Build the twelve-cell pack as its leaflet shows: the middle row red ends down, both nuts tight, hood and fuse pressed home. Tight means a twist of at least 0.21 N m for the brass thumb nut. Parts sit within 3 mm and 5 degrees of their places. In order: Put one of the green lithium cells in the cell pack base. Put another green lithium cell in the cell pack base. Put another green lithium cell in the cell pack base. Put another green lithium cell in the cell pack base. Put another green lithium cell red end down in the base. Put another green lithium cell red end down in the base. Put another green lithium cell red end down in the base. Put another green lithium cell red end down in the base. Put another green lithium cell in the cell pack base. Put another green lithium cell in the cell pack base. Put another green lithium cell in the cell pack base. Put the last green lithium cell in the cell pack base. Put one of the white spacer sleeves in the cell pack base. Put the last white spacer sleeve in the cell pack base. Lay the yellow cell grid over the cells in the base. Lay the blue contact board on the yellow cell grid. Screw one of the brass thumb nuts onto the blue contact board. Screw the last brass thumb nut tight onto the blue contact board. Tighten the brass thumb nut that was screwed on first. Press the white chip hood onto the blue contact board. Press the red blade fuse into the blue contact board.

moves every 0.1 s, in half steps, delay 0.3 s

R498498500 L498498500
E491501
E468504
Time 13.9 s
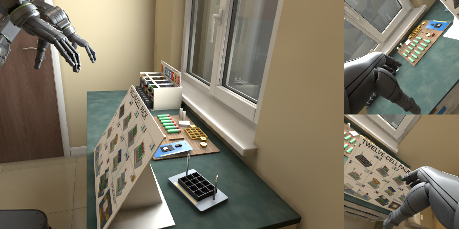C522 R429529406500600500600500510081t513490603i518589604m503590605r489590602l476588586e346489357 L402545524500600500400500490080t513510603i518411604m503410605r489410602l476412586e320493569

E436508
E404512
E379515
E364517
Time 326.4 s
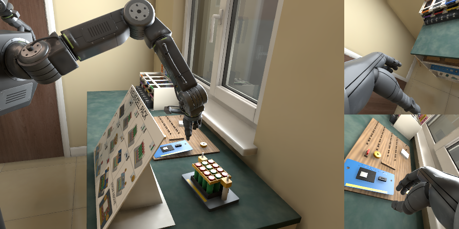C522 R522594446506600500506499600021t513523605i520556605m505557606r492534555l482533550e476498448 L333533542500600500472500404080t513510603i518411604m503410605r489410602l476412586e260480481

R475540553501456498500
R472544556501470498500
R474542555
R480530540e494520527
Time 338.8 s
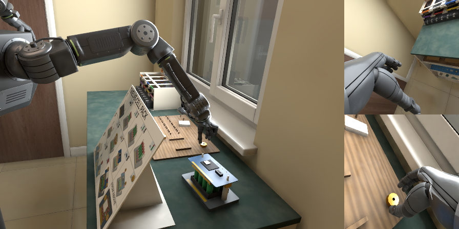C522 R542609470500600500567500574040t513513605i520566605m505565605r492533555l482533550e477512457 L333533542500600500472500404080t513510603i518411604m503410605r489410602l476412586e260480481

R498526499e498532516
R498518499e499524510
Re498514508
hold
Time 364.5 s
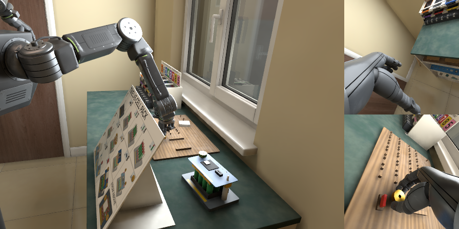C522 R498614482500600500507500600022t513521605i520556606m505557606r492534556l482533550e460512478 L333533542500600500472500404080t513510603i518411604m503410605r489410602l476412586e260480481

Rt501515496i499494499m500494498l501500498
Rl501500498
Rm499492497r500500498l501500498
Rr500500498
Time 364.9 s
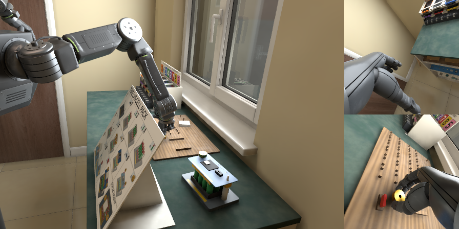C522 R498614482500600500507500600021t513523604i520555605m506557605r492534554l482533549e460512478 L333533542500600500472500404080t513510603i518411604m503410605r489410602l476412586e260480481

Rr500500498l500500498
hold
Ri499493498r500500498l500500498
R501490498e492500506
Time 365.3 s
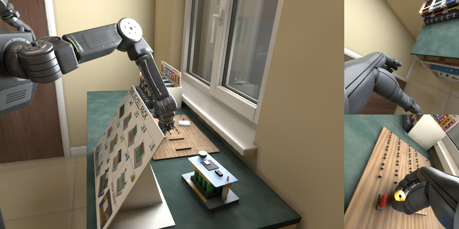C522 R498614482500600500507500600020t513523604i520555606m505556605r492534552l483533546e460512478 L333533542500600500472500404080t513510603i518411604m503410605r489410602l476412586e260480481

R501474498e482490512
R504454493500502500500m500493498r500501498l500501499e481476507
R509436484500506500500e487460496
R522424465500510500500
R537416442500516500500
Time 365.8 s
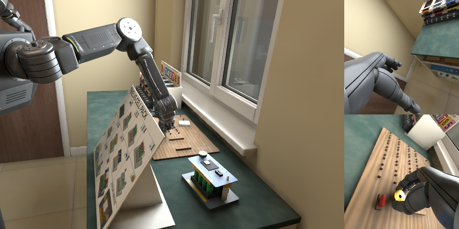C522 R499614482500600500507500600020t513523604i520555605m505556605r492534549l482533544e459511478 L333533542500600500472500404080t513510603i518411604m503410605r489410602l476412586e260481481

R551422423500520500500
R562434407499522502500e535466452
R567450396499524502500e547472436
R571458389500524500500e556470420
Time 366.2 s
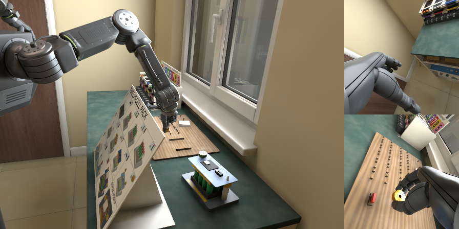C522 R502602478500600500511500599020t513523604i520555605m505556605r492535548l482534543e458504477 L333533542500600500472500404080t513510603i518411604m503410605r489410602l476412586e260481481

R570466385500524500500e556474412
R569470382500524500500e553484415
R565474381500524500500e550490412
R564480379500524500500e549496410
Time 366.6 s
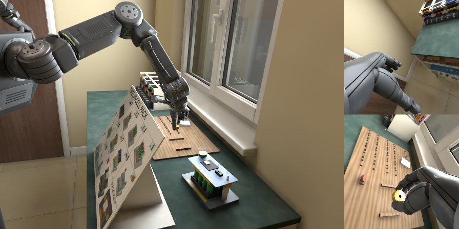C522 R512593463500600500524500597020t513523604i520555605m505556605r492535548l482534543e465499467 L333533542500600500472500404080t513510603i518411604m503410605r489410602l476412586e260481481

R560484378500522500500e545504415
R556488375498522499500e542514418
R555492372498522499500e538514409
R553494372499522498500e534518408
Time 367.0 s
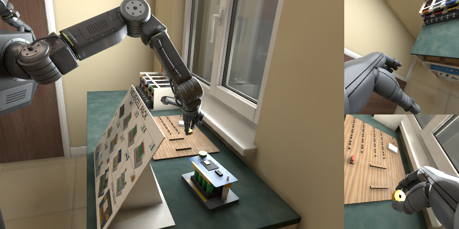C522 R523588444499600500536500593020t513523604i520555605m505556605r492535548l482534543e473496453 L333533542500600500472500404080t513510603i518411604m503410605r489410602l476412586e260481481

R551498373501522498500e533528412
R548500374501522498500e530536417
R550504377498522499500e525536412
R550508383498522499500e521542410
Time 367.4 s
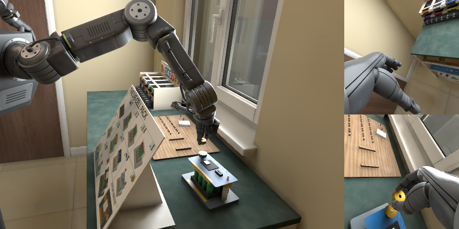C522 R533587424499600500547500588020t513523604i520555605m505556605r492535548l482534543e480499439 L333533542500600500472500404080t513510603i518411604m503410605r489410602l476412586e260481481

R547512395498520499500
R542514410499518498500
R531512434499514498500
hold
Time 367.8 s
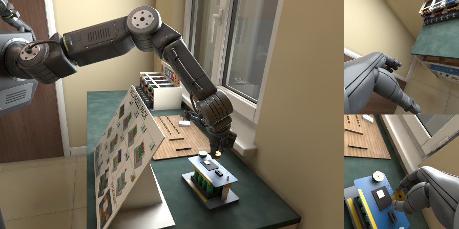C522 R541588404499600500557501582020t513523604i520555605m505556605r492535548l482534543e484504424 L333533542500600500472500404080t513510603i518411604m503410605r489410602l476412586e260480481

R507502483
hold
hold
hold
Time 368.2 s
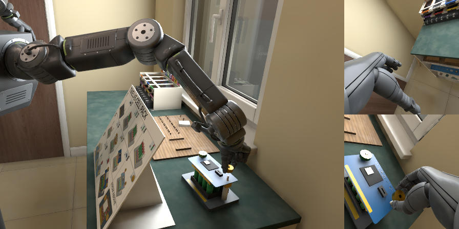C522 R547590392499600500564501577020t513523604i520555605m505556605r492535548l482534543e486511415 L333533541500600500472500404080t513510603i518411604m503410605r489410602l476412586e260481481

R496506499503500497500
R496514499504500495500
R496518499504500495500
R497518497503500497500
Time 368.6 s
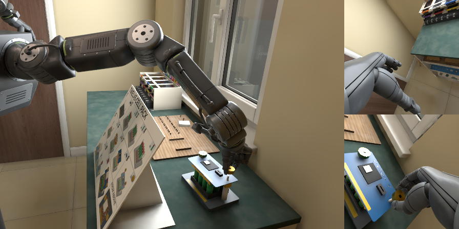C522 R548590392499600500565501576020t513523604i520555605m505556605r492535548l482534543e486512415 L333533542500600500472500404080t513510603i518411604m503410605r489410602l476412586e260481481

R497520497
R497520497502502499500
R498514499501516498500
R498506499500530500500
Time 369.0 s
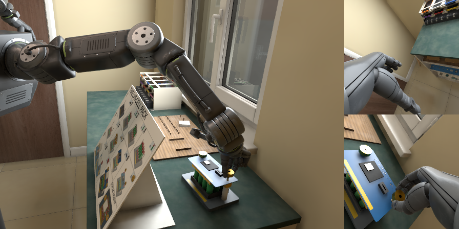C522 R547593392501600501564498576020t513523604i520555605m505556605r492535548l482534543e487513414 L333533541500600500472500404080t513510603i518411604m503410605r489410602l476412586e260481481

R498500501500542500500
R498498499500548500500
R498500499500550500500
R500500500500548500500
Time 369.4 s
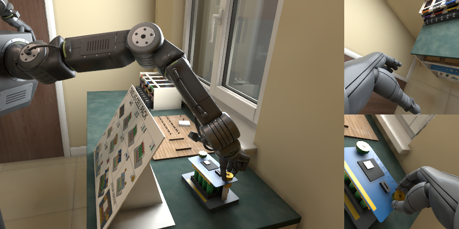C522 R547596392502600502569497572020t513523604i520555605m505556605r492535548l482534543e487513414 L333533541500600500472500404080t513510603i518411604m503410605r489410602l476412586e260481481

R498498499500534500500
hold
hold
hold
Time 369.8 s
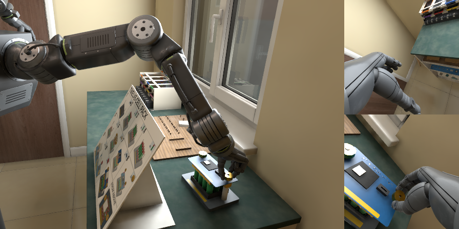C522 R547596392503600501587497549020t512523604i520554605m505556605r492535548l482534543e486509418 L333533542500600500472500404080t513510603i518411604m503410605r489410602l476412586e261481481

hold
R501498496499500502500t502510498i499495499m500495498r500501500l500501500
R504496495498500506500t501503499i500498499m500498499
Rt500499500i500501500m500501500r500499500l500499500
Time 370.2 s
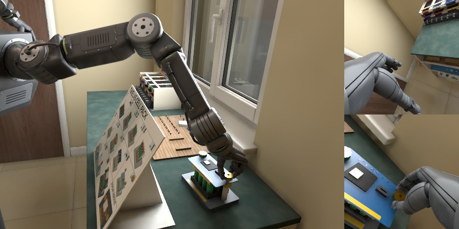C522 R547596392502600501590497544020t512523604i520554605m505556605r492535548l482534543e485508420 L333533542500600500472500404080t513510603i518411604m503410605r489410602l476412586e261481481

R501496498i500502500m500502500r500499500l500499500
R494496507t499499500i500502500m500503500
R487496517t499499500i500502500m500503500e495482509
R476496520t499497500i500505500m500504500r500500501l500500501e492474512
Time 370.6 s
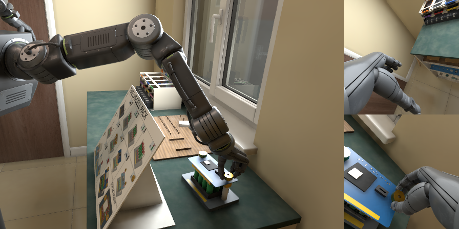C522 R548595392500600501590500544023t513520605i520555605m505556605r492534548l482534543e486508420 L333533542500600500472500404080t513510603i518411604m503410605r489410602l476412586e260481481

R470498512l501499502
R489498472t500498500m500501500r500500504l501499504
R519498435
R541498443
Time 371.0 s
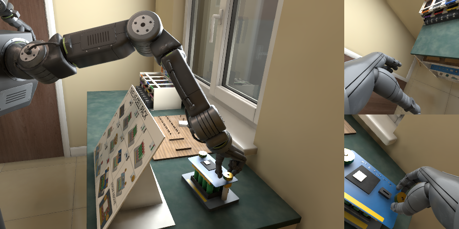C522 R546595394500600500590500544027t512519605i520558605m505560605r492534548l482534543e485506421 L333533541500600500472500404080t513510603i518411604m503410605r489410602l476412586e260480481

R547500480m500496499r500500502l500500501
R522500531l500500501
R490498566r500500502l500500501
R457496556l500500501
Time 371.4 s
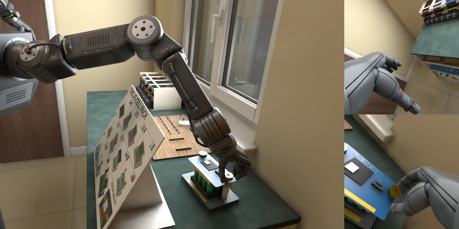C522 R549595388500600501590500544032t512517605i520562606m505562605r492534552l482533547e486509418 L333533542500600500472500404080t513510603i518411604m503410605r489410602l476412586e260480481

R445496524t504503500r500500502l500500502
R472498467t505505499e497496487
R509500426t502502500
R538500438
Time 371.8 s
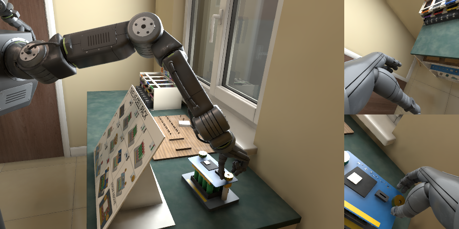C522 R547595395500600500590500544034t510515605i520561605m506561605r492534554l482533549e485507421 L333533541500600500472500404080t513510603i518411604m503410605r489410602l476412586e260480481

R545500480
R522500533
R489498568
R457496556
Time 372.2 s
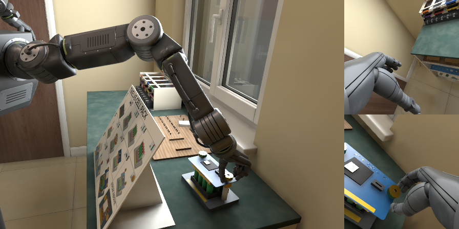C522 R549595387500600501590500544031t513518605i520562606m506561605r492534555l482533550e486509417 L333533541500600500472500404080t513510603i518411604m503410605r489410602l476412586e260480481

R445496524
R472498467t504505499
R509500426
R538500438
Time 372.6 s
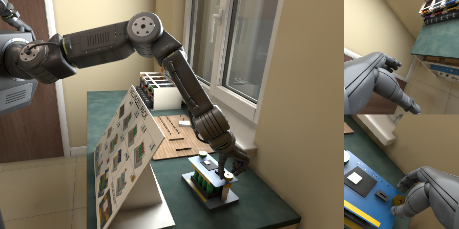C522 R549595394500600500590500544035t509513605i520561605m506561605r492534555l482533550e485507420 L333533541500600500472500404080t513510603i518411604m503410605r489410602l476412586e260480481

R545500480t500499500e508530473
R522498533e498494506
R489496568e491464531
R457496556e486452535
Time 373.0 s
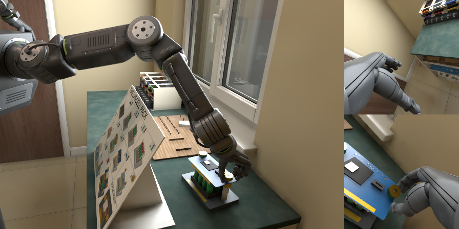C522 R549595388500600501590500544031t513518604i520562606m506561605r492534555l482533550e486509418 L333533541500600500472500404080t513510603i518411604m503410605r489410602l476412586e260480481

R446496522t504503500
R472498467t504506500
R509500426t501502500
R538500438
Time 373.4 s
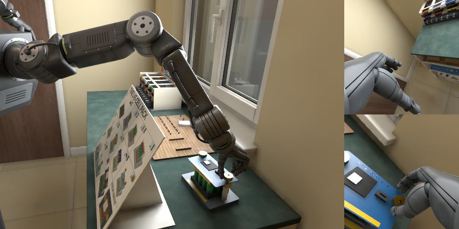C522 R547595395500600500590500544034t511515604i520561605m506561605r492534555l482533550e485507420 L333533541500600500472500404080t513510603i518411604m503410605r489410602l476412586e260480481

R545502480
R522500533
R489498568
R457496556
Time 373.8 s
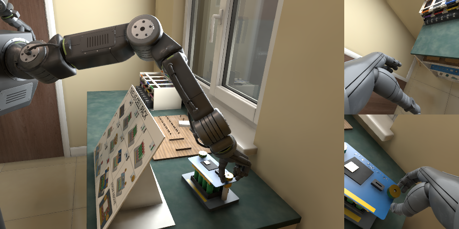C522 R549595387500600501590500544031t513518604i520562606m506561605r492534555l482533550e486509417 L333533541500600500472500404080t513510603i518411604m503410605r489410602l476412586e260480481

R445496524e488462520
R472498467t505505500e498496485
R509498426t501502500
R538500438
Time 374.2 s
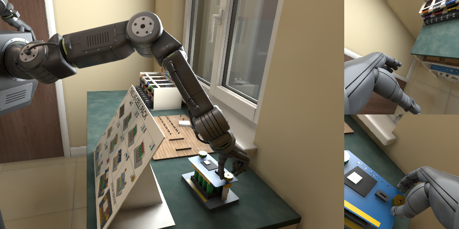C522 R549596394500600500590500544035t509513604i520561605m506561605r492534555l482533550e485507420 L333533541500600500472500404080t513510603i518411604m503410605r489410602l476412586e260480481

R545500480t499500500
R522500533
R487498567
R455496556
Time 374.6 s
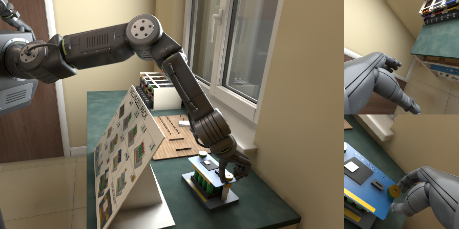C522 R549596387500600501590500544031t513518604i520562606m506561605r492534555l482533550e486509416 L333533541500600500472500404080t513510603i518411604m503410605r489410602l476412586e260480481

R445496524t504502500
R472498467t506505500
R509500426t502502500
R538500438
